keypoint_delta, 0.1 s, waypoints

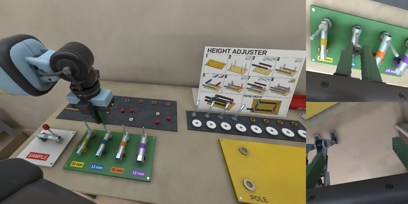R 533 149 -63, 0 100 0, 95 0 -32, 110. L -176 323 258, 0 100 0, 99 0 -13, 15. Base. Head 18 43. Camera 1247, 0 68 74, 100 0 0

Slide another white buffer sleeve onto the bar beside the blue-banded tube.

L500529500486500502514500498 B500500500 E499500
